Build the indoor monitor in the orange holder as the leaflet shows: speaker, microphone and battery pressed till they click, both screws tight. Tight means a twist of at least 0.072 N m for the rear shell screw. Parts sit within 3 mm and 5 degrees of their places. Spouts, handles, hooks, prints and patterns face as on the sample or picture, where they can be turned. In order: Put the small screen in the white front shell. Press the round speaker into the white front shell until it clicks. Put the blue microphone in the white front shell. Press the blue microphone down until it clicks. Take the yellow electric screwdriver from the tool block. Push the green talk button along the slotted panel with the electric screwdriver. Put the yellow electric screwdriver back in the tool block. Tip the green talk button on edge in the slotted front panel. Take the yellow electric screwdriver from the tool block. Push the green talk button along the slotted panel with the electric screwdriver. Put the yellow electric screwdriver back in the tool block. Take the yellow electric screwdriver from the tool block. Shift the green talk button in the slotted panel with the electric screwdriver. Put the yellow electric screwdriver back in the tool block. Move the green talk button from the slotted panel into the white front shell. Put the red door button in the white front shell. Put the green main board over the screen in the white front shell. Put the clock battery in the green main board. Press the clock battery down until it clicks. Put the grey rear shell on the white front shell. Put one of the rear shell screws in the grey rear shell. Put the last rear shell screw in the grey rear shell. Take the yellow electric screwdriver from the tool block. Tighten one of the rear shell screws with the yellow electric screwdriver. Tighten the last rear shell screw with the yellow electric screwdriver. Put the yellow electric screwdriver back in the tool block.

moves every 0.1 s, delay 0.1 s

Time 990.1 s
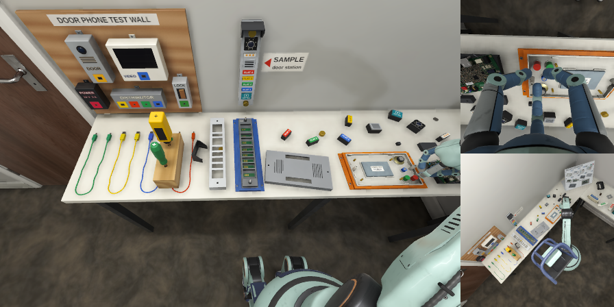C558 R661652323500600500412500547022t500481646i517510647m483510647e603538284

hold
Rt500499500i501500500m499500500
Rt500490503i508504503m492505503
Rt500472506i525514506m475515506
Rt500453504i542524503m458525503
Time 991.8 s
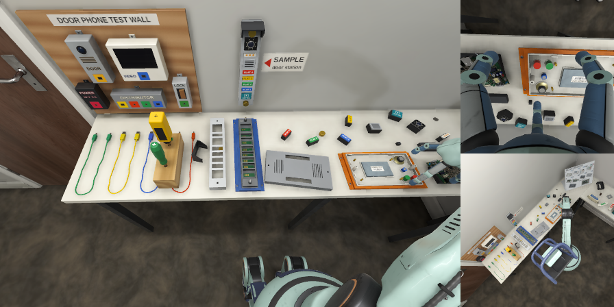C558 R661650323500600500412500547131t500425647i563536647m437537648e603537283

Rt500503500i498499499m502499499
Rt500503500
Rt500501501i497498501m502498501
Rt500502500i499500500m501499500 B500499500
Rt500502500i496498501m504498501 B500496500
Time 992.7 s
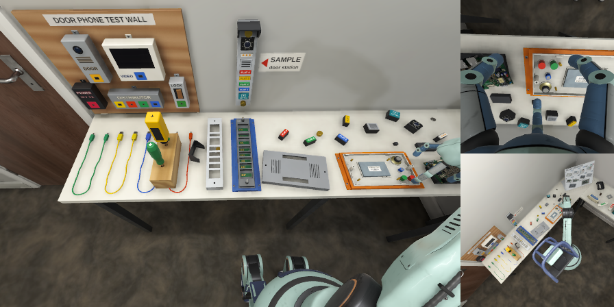C558 R662650323500600500412500547118t500431647i557533647m442534648e603537283

B501481499
Rt500499500 B501478499
B500475500
B500473500
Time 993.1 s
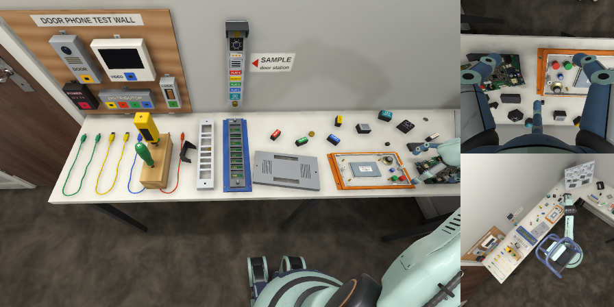C559 R662650323500600500412500547124t500430646i561535647m440535647e603537283

B501472500
B501470499
B500468499
B500466499
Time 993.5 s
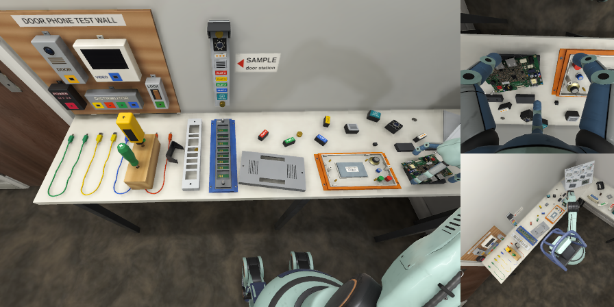C559 R662650323500600500412500547124t500430646i561535647m440535647e601537283

B501464500
B501463500
B501462500
B500462499
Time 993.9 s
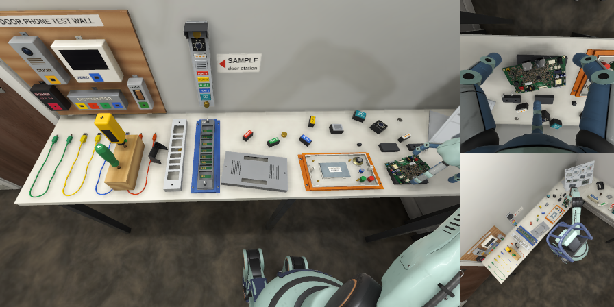C559 R661650323500600500412500547124t500430646i561535647m440535647e603537283

B500461499
B501461499
B501461500
B501461500
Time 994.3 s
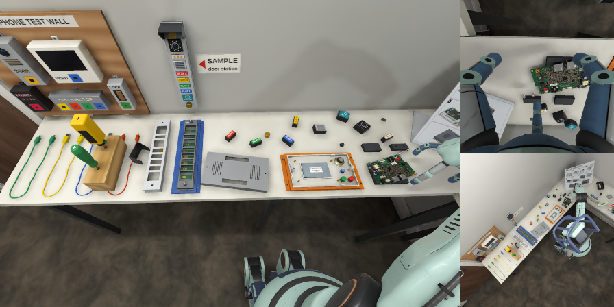C559 R661650323500600500412500547124t500430646i561535647m440535647e602537283

B500461499
B500462499
B501463499
B501465500
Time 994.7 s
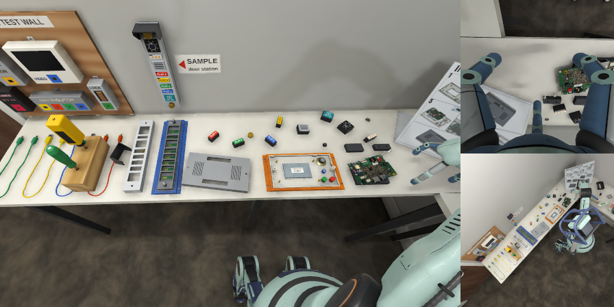C558 R661650323500600500412500547124t500430646i561535647m440535647e600537283

B501466500
B500466499
B500468499
B500471500
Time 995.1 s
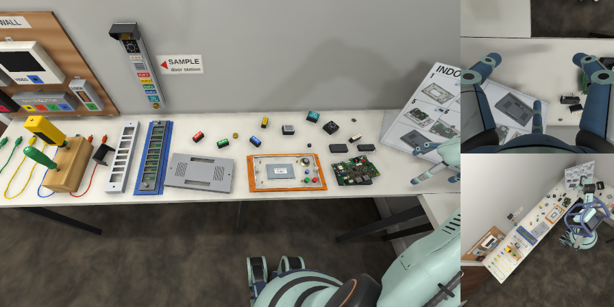C558 R661650323500600500412500547124t500430646i561535647m440535647e601537283

B501474500
B501476499
B501478499
B500480500
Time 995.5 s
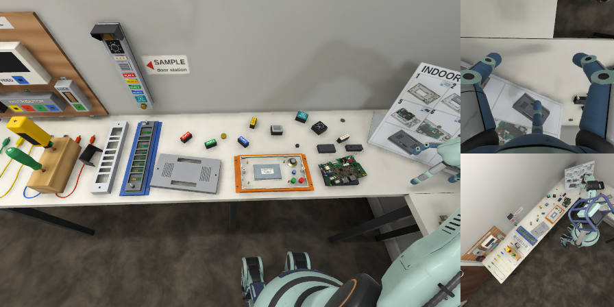C559 R661650323500600500412500547124t500430646i561535647m440535647e602537283

B500483500
B500486500
B500489500
B500492500
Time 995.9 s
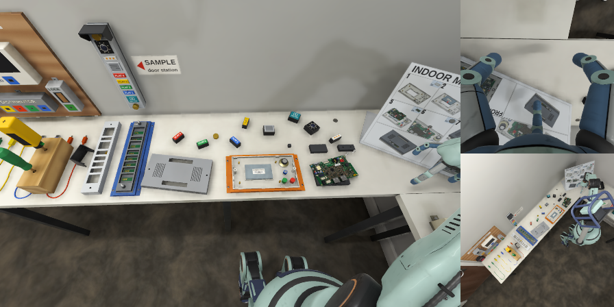C558 R661650323500600500412500547124t500430646i561535647m440535647e602537283

B500495500
hold
hold
hold
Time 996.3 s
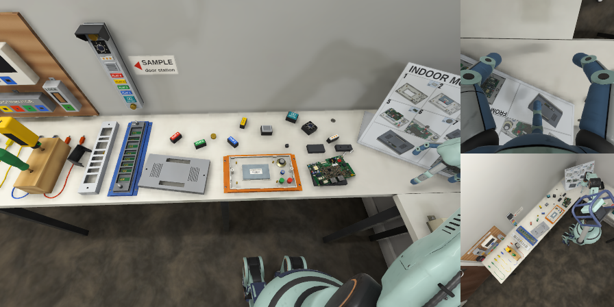C558 R661650323500600500412500547124t500430646i561535647m440535647e603537283

R495500501500498500500
R489500501500496500500
R478500502499493500500
R467501504499490500500
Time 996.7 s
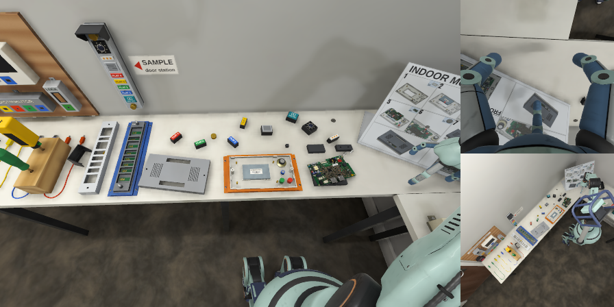C558 R656650324500600500409500541124t500430646i561535647m440535647e599535284

R457501505499486500500
R451501506499484500500
R447500506499483501500
R445500506498482501500
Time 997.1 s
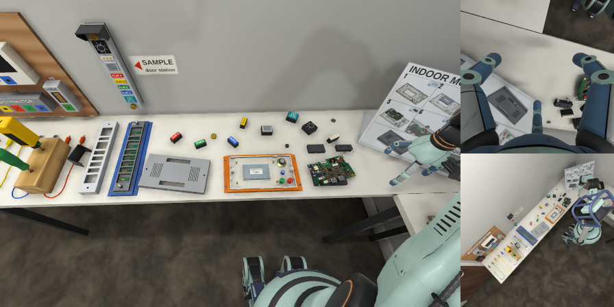C558 R636651326501600498402501520124t500430646i561535647m440535647e589528284

R445501506498482501500
R447501506499483501500
R447500506499483501500
R448501506499483501500
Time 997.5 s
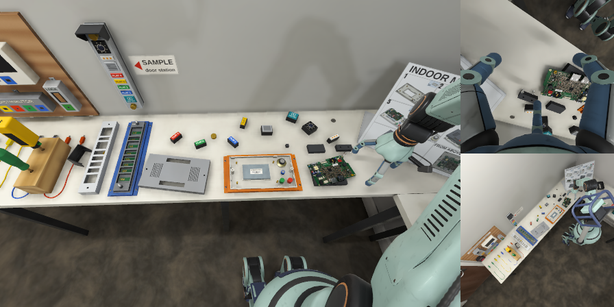C558 R612651329501600496400501493124t500430646i561535647m440535647e577523285

R454503506499485501500
R463505505499488501500
R477507502499493501500
R489508501500496501500
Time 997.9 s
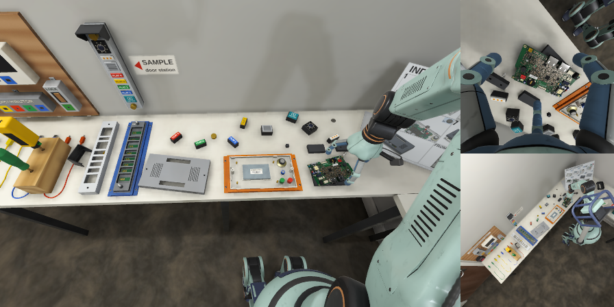C558 R596653331501600495403500475124t500430646i561535647m440535647e570522286

R497505500
R499502500
hold
hold
hold
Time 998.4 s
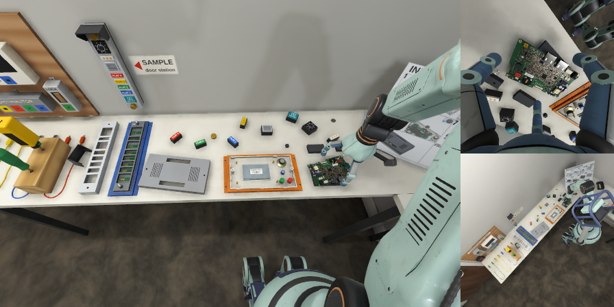C558 R595654331501600495404499474124t500430646i561535647m440535647e570523287

R501503500
R502507499
R504512498
R504515498499501500500
R502516499
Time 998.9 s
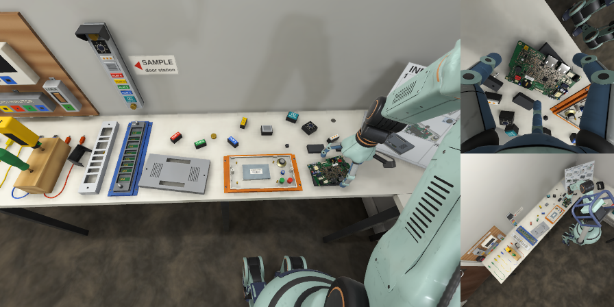C558 R596658330500600495404499474124t500430646i561535647m440535647e572525290

R501514500500500500500
R500511500
R500508500
R500504500
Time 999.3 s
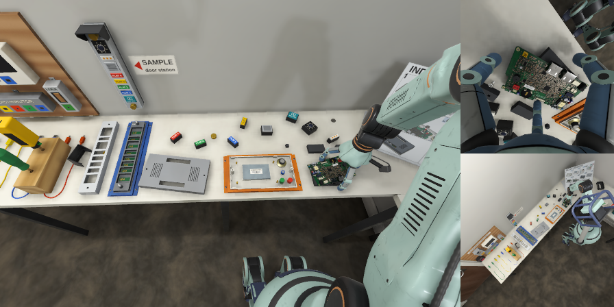C558 R597664330500600494403499474124t500430646i561535647m440535647e573528293

hold
hold
Rt500513500i489494500m510494500
hold
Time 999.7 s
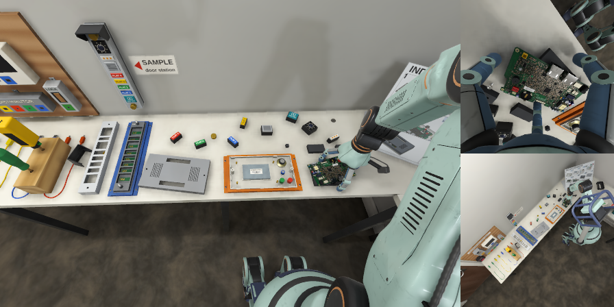C558 R597664330500600495403499474119t500433647i558534647m442534647e573528293

Rt500511500i490494500m510494500
Rm496502500
Rt500493500i498499500m501499500
Rt500494500i497498500m504497500
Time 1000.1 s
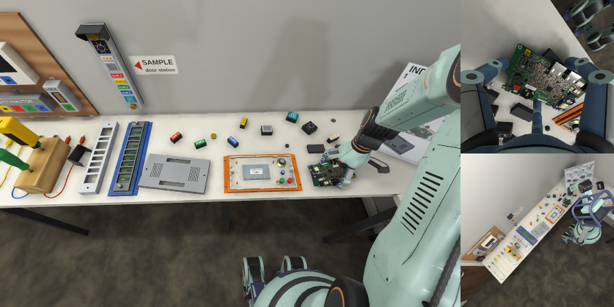C558 R597664330500600495403499474103t500441647i549529647m446531647e573528293

Rt500498500i494497500m509495500
Rt500504500i493496500m508496500
Rm507497500
hold
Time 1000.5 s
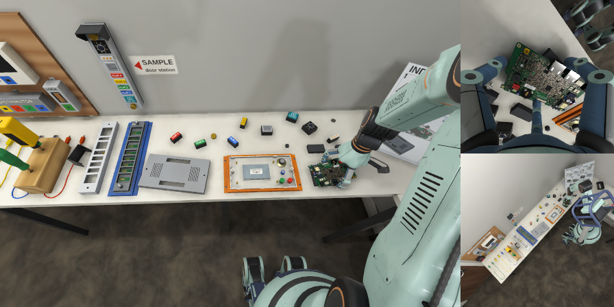C558 R597664330500600494403499474099t500440647i549527647m451527647e573528293

hold
hold
R500500500
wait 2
R500496500
R500490500
R499481500
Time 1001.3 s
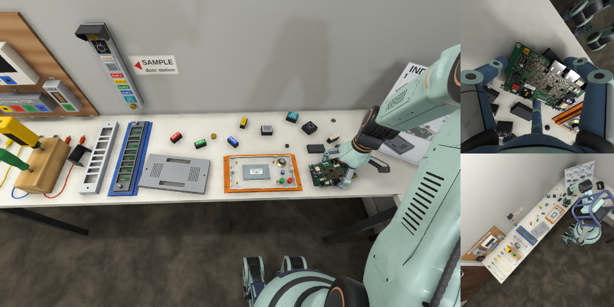C559 R597662330500600495403499474098t500440647i549527647m451527647e572527292

R495475499
R479478499500502500500
R462485500500504500500
R453493500500505500500i493498500
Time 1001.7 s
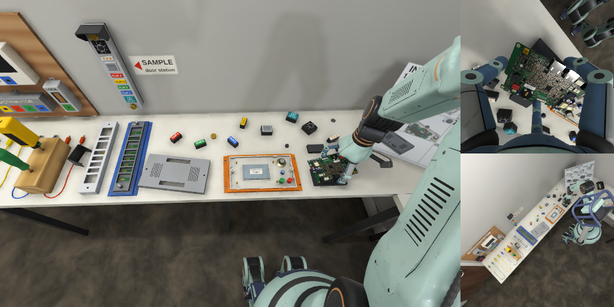C558 R591654330501600495403499476098t500440647i549527647m451527647e568522287

R450498499500505501500
R450500499500505501500
R449500500500505501500
R449500499500505501500
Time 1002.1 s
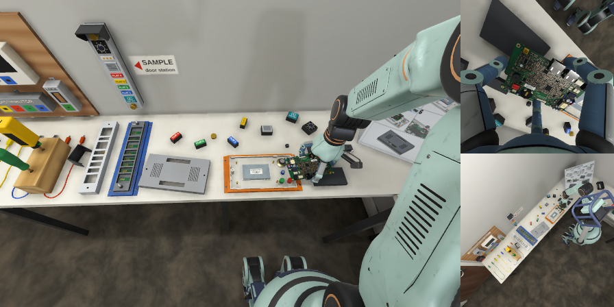C558 R566653330501600495401500485098t500440647i548527647m451527647e557519285

R449500499500505501500
R449500499500505501500
R449500500500505502500
R450500500500504502500i493499500
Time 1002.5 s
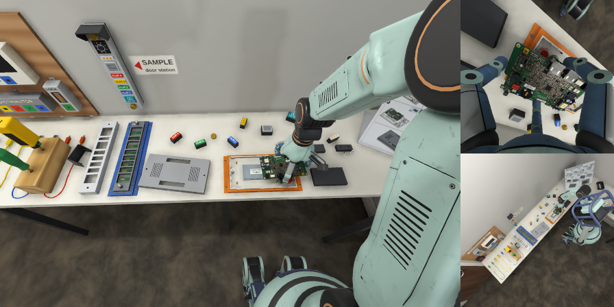C558 R547653330500600495400500491098t500440647i548527647m451527647e550518284

R453502499500504501500
R463509499500504501500
R475516500500503501500
R487516500i494498500
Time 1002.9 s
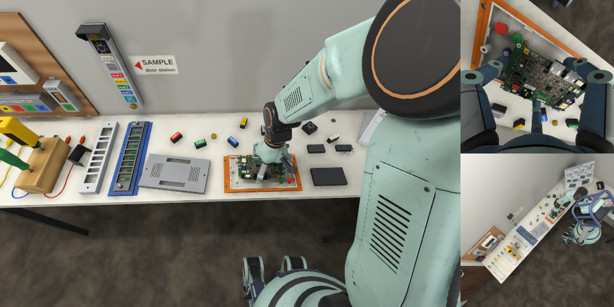C558 R529656330500600495400500497098t500440647i548527647m451527647e542520286

R495512500
R499506500
hold
hold
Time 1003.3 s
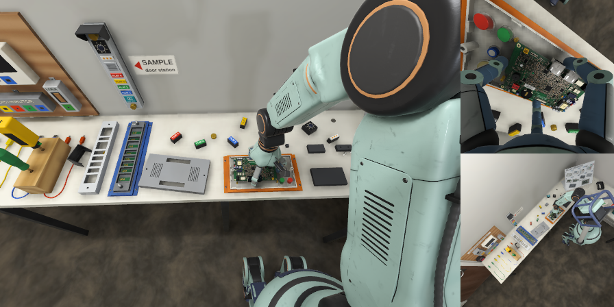C558 R527660330499600495400499498098t500440647i548527647m451527647e540523290

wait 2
R503502499499500499500
R505504499498499498500
R504505499
R502505500
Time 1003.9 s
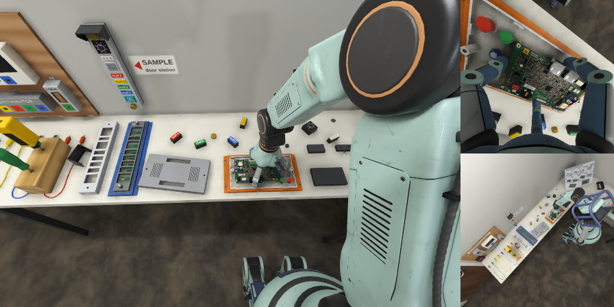C558 R528662330501600493400501497098t500440647i548527647m451527647e540524291

R501504500
R500503500
hold
R500501500499500500500
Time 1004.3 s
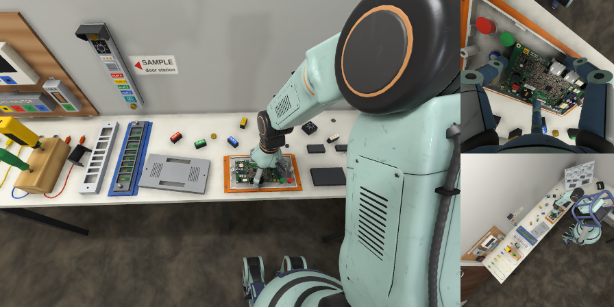C558 R528663329501600493400501497098t500440647i548527647m451527647e540525292

hold
R500500500500500500500
hold
R499500500500497500500
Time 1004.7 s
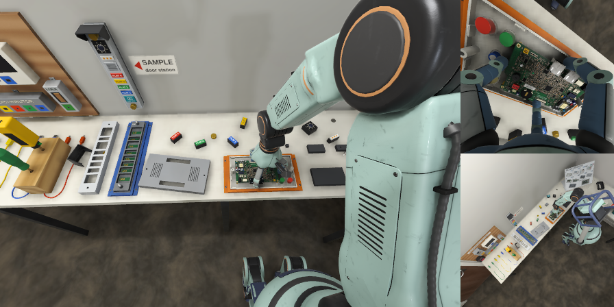C558 R528663329501600493400501497098t500440647i548527647m451527647e540525292

R498500501500494500500i495499500m504499500
R498500501500493500500i498499500m502500500
R498500501500493500500t500499500i501500500m499502500
R499500501500494500500t500497500i503501500m498504500
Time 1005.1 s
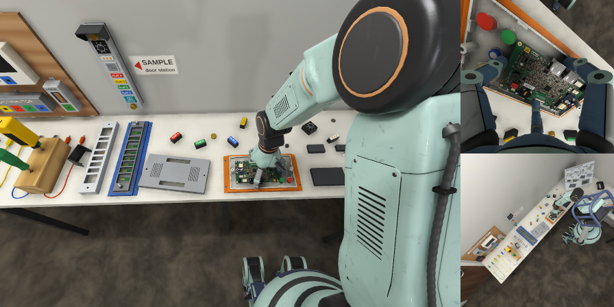C558 R528663330502600493401501489099t500439647i548528647m450525647e539525292

R500499501500496501500t500497500i504501500m497505500
R501499500
R502499500500499500500t500499500i504500500
Rt500501500i504500500
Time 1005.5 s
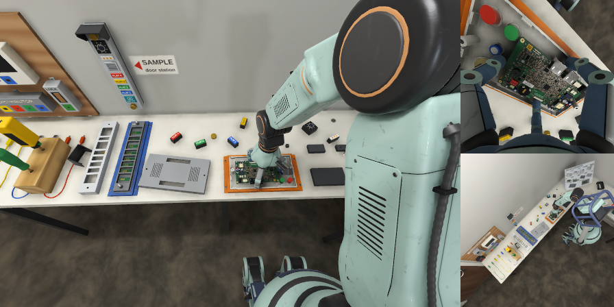C558 R528663330501600493401500485106t500436647i550529647m447529647e539525292

Ri504500500
Ri505500500
hold
R500499499
R500495499i506499499
R502489500t500499500
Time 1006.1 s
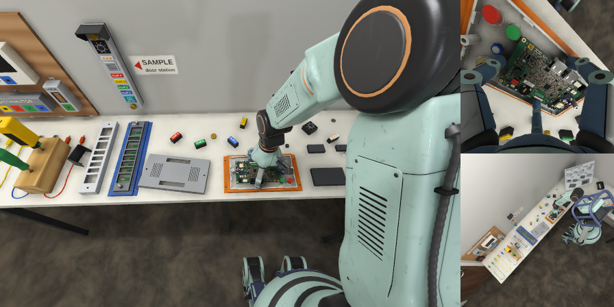C559 R528662330501600493401500484107t500436647i553529647m447530647e539525292

R508481505500499500500t500499500i501501500
R516477512500498500500t500508500i493499500m506498500
R528485521501497500500t500514500i487496500m511495500
R538494529501496500500m511495500
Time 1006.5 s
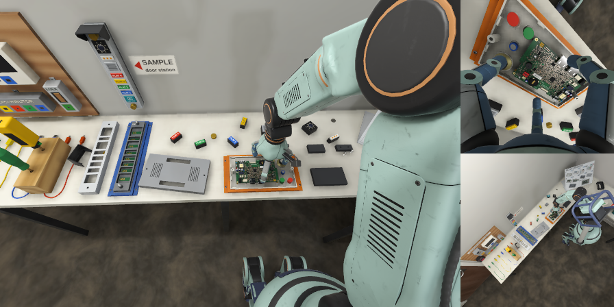C558 R533655334501600494402500482102t500441647i552529646m449529647e542521288

R543499533501496500500t500507500i489494500m511494500
R544499533502496499500t500503500i489494496m510494495
R543500532502496499500t500503500i490494493m510494491
R543500532502496499500t500508498i488493487m511493487
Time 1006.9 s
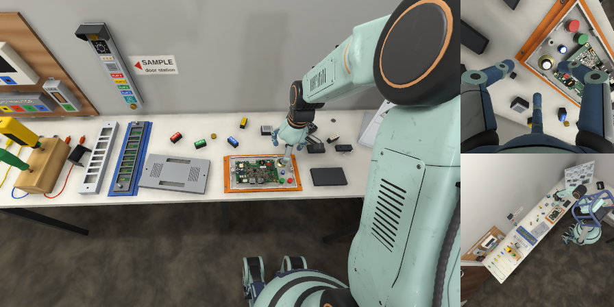C558 R554654349501600496403500476070t500451647i535520643m466520642e552526294

R543500532502497499500t500512493i490494490m510494491
R544500533503497499500t500512490i490494494m510494495
R544500533503496499500t500512488i492495498m508496498
R543500532502496500500t500510492i495497499
